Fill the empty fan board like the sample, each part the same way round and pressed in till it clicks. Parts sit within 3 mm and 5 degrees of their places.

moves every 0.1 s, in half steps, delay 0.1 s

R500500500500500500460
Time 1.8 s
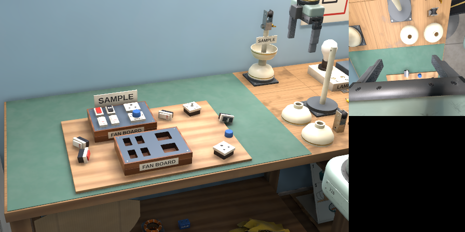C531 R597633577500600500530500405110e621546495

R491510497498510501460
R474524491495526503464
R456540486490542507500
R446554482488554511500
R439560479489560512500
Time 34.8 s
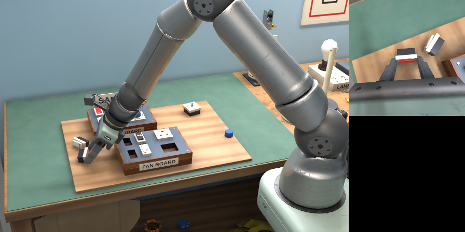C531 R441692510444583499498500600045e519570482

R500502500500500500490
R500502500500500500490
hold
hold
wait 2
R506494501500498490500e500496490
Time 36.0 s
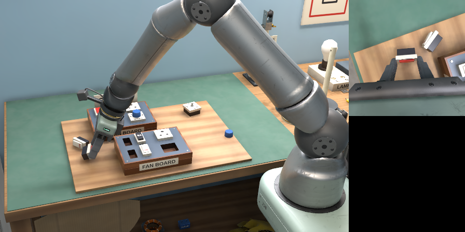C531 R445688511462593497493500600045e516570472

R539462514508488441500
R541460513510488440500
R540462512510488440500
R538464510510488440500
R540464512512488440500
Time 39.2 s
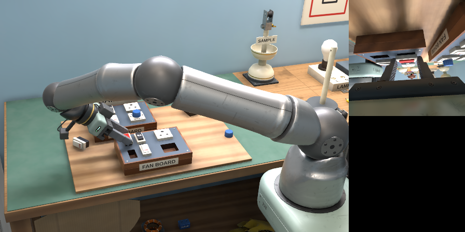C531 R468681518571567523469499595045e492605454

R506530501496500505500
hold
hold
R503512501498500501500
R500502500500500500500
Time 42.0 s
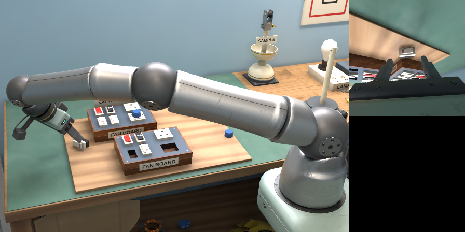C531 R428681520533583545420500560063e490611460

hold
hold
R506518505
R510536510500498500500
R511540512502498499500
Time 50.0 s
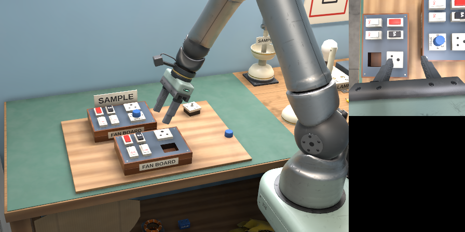C531 R493674537460590483461500592063e546555491

R562514603516490470500
R561514602516490470500
R561514602516492470500
R558512598514492471500
R549510581513494476500
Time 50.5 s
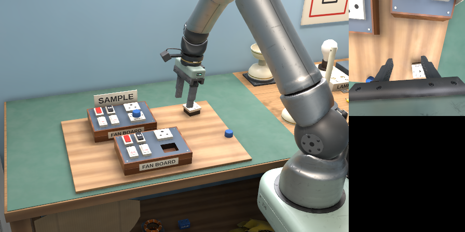C531 R510678566489599494453500588063e537564499

R535506558510496483500
R518504529506498491500
R506504508
hold
hold
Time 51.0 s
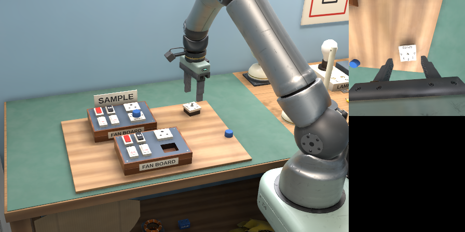C531 R517679576500600500451500587063e533569504

hold
R497518499
R497536502
R497542502500498500500
R497538502
R498530501
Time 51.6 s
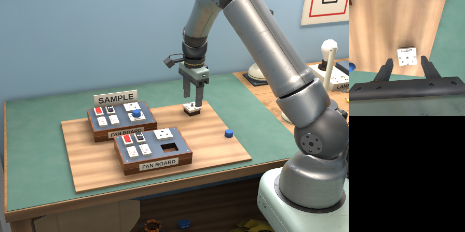C531 R516685577500600500450500587063e531572506

R498520501
hold
R500502500
R500500500500500500460
R500502500500500500460
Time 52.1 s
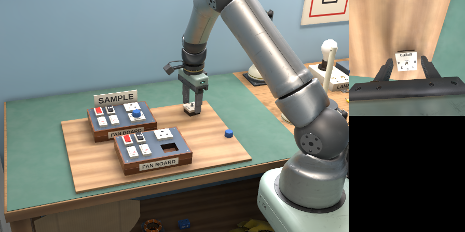C531 R516690577500600500450500587063e530574508

R500502500500500500460
R500502500500500500490
R500502500500500500490
R500502500500500500490
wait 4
R492490471500484500500
R483476441500466500500
R476460417500450500500
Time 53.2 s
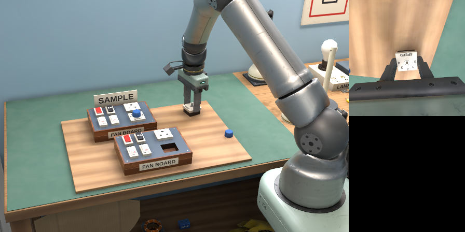C531 R515689575500600500446500584045e530573506

R473454402500440500500
R471452391500438500500
R471452391499438498500
R470452394499436498500
R471452391497436499500
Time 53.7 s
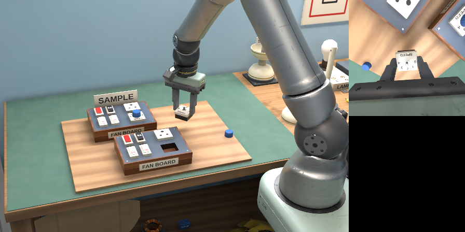C531 R508677547500600501410499543045e539558488

R471452391497436499500
R470460394500438500500
R472490400500442500500
R477524414500448500500
R485548447499468498500
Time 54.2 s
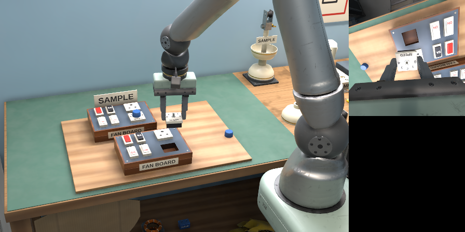C531 R500667518500600501401500483045e551549473

R495552479497488499500
R498536497498498501500
hold
R500502500
hold
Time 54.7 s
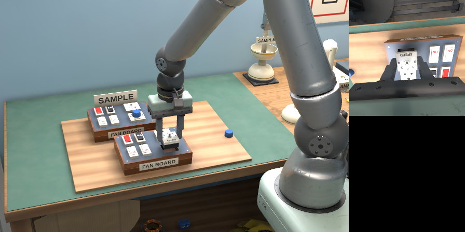C531 R498677511500600500405500469045e546551474

hold
hold
R500508500
R502516499
R502518499
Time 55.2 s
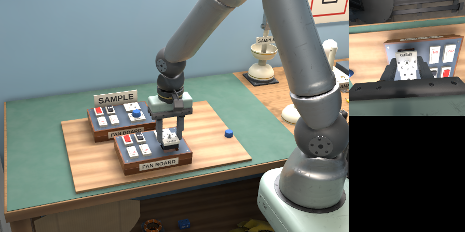C531 R498678511500600500405500469045e545551474

R500516500
R500510500
hold
hold
R500508500
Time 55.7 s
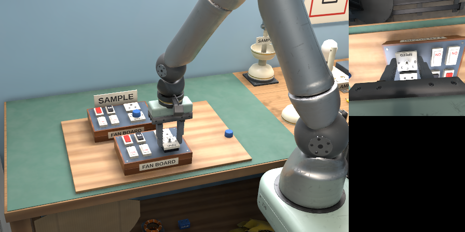C531 R498681511500600500405500469045e543553475

R500516500
R500522500
R500522500
R500526500
R500532500
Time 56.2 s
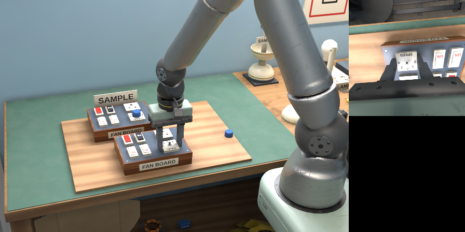C531 R498684511500600500405500469045e541554476

R500534500
hold
hold
R500516500
R500502500
R500498500
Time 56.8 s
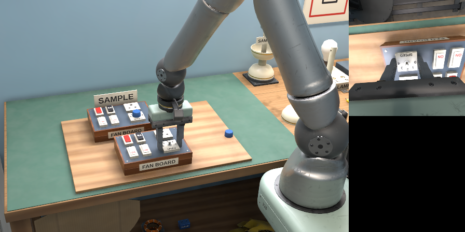C531 R498684511499600500405499469045e541554476

R500496500
hold
hold
R500496500500500500512
hold
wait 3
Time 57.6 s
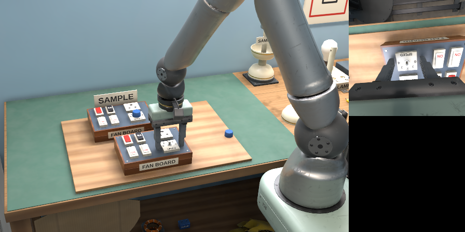C531 R498684511499600500405499469057e541554476

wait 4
R502502499
hold
R500500500
hold
R501496502
R504472502
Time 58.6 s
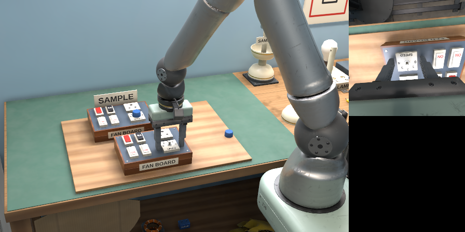C531 R498684511500600500405500469057e541554476

R511448509500498500485
R543460531500492500500
R578486556500488500500
R595502568500484500500
R597504569500484500500
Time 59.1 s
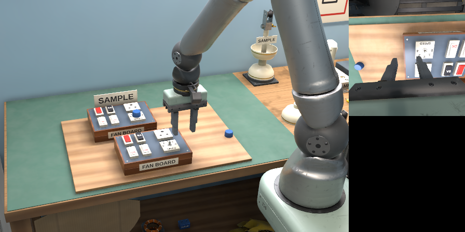C531 R510676520499600500407499463042e551550476

R597506569499484498500
R597506569501484497500
R592506566502484499500
R583508560502486499500e522504536
R558522542502490499500
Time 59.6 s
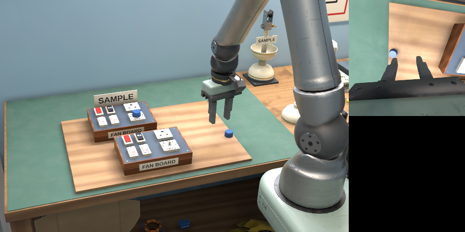C531 R537678538499600500414499449042e558549484

R530532523
R510524508
R503510501
R500502500500500500500
hold
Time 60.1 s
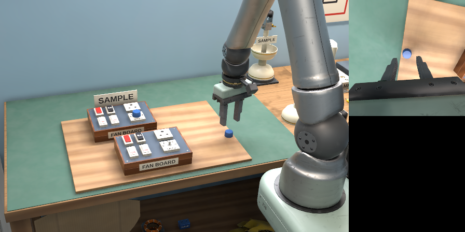C531 R543683543500600500416500446042e559551491

hold
hold
R501518497
R501534497
R502540499
R502536499
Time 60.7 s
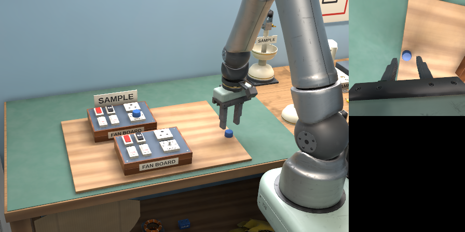C531 R543687542500600500416500446042e557553494

R499530498
R500520500
R502510499
hold
hold
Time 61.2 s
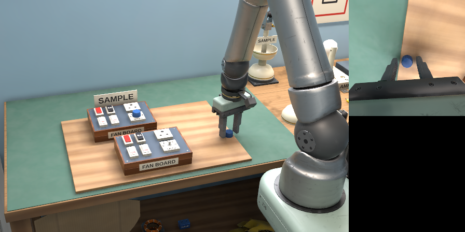C531 R543694542500600500416500446042e554556499

R500500500500500500460
R500500500500500500460
R500500500500500500473
hold
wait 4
R478490486
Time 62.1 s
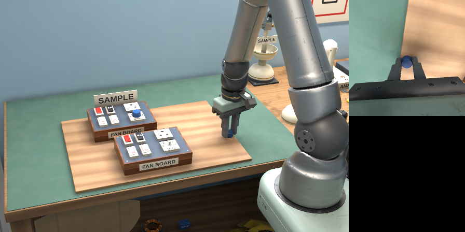C531 R543694542500600500416500446024e554556499

R454478469
R434466453
R424460446
R416458442
R415458440
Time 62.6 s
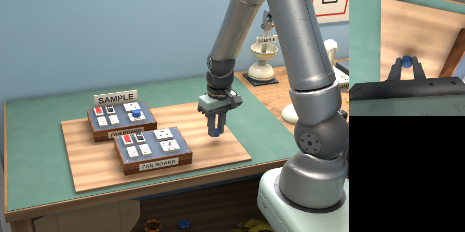C531 R530687533500600500416500446024e552552488

R415456440
R415456440
R417460440
R425466447
R448492463
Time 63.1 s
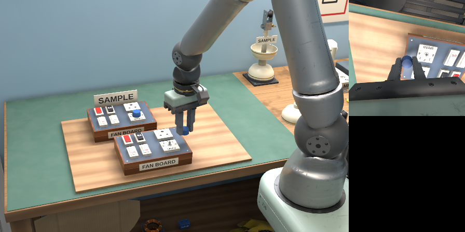C531 R506675516500600501416500446024e551549475

R471516479
R487518492
R496508498
hold
hold
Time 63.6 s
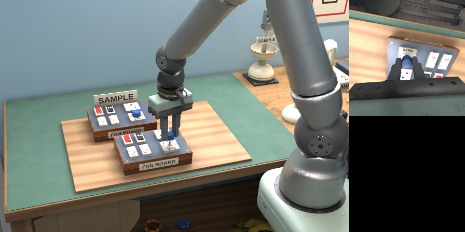C531 R498676510500600500416500446024e547551473

hold
R500510500
R500518500
R501520502
R501516502
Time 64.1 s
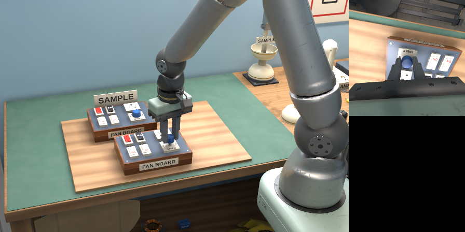C531 R498678510500600500416500446024e546551474

R500510500
hold
hold
hold
R500512500
R500524500
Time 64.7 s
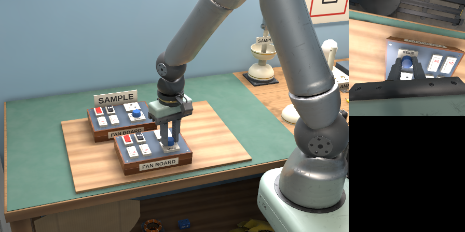C531 R498680510500600500416500446024e544552475

R500528500
R502534499
hold
R502530499
hold
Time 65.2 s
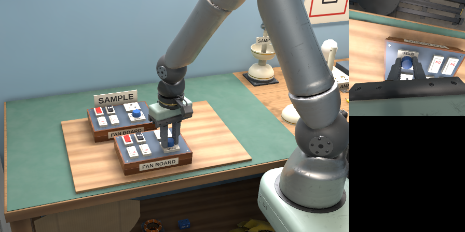C531 R498682511499600501416500446024e542553475

hold
R502514499
R500502500
R500498500500500500500
hold
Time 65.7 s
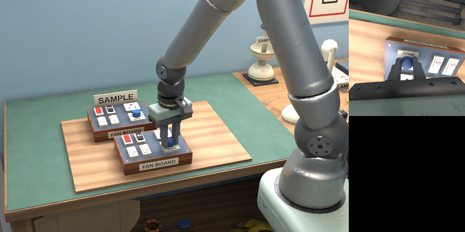C531 R498682511500600501416500446024e543553475

hold
R500498500500500500514
hold
hold
hold
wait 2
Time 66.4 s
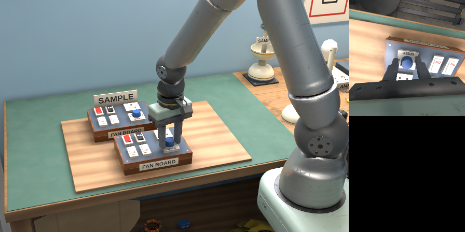C531 R498682511499600501416500446038e543553475

R499468503
R497436509
R488422540
R478426566
R479436565
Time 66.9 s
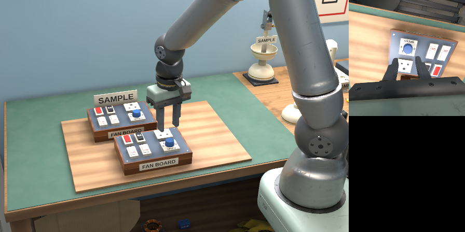C531 R496668517499600501416500446038e549550473

R486450544
R493472522
R497492507
hold
hold
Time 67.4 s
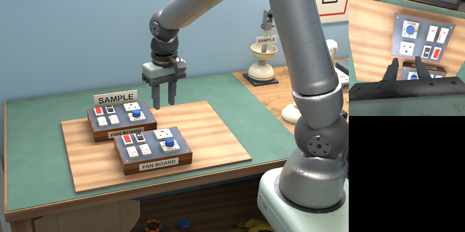C531 R493659525500600501416500446038e550550475

hold
hold
hold
hold
hold
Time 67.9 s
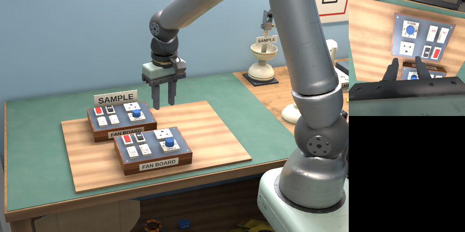C531 R493659525500600501416500446038e550550475

hold
hold
hold
hold
hold
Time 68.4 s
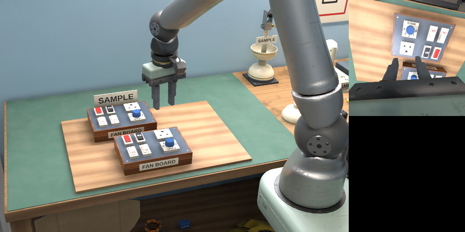C531 R493659525500600501416500446038e550550475

done
